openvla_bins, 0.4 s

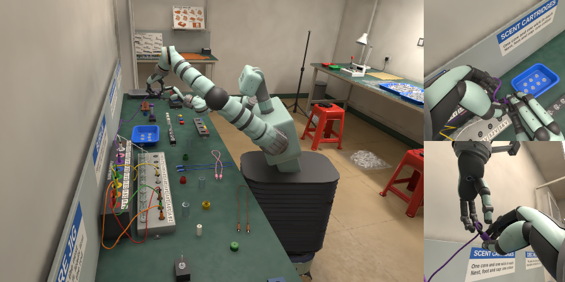R -242 -215 1362, -97 25 -3, -25 -97 7, 7, tips 13 27 105, 20 47 105, 6 46 105. L -251 -229 1333, 14 64 75, 98 -22 1, 30, tips 12 -18 104, 20 -61 105, 5 -61 105. Base. Camera 747, 5 -89 -45

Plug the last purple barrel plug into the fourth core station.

128 128 128 128 128 128 0 128 128 128 128 128 128 128 128 128 129 136 139 120 133 127 96 128 128 128 129 128 128 128 128 128 128 128 128
